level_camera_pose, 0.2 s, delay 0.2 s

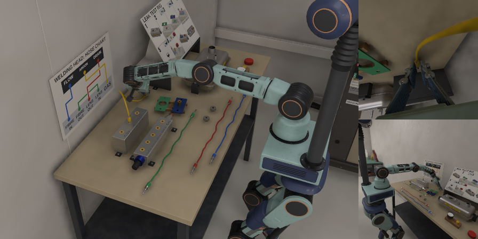R -165 1174 1658, 15 76 63, -98 1 21, 14. Base. Camera 1204, 0 63 78, 100 0 0
R459793665515576563402501521014 B500500500

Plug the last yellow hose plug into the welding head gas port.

R460784661512579559403497524000
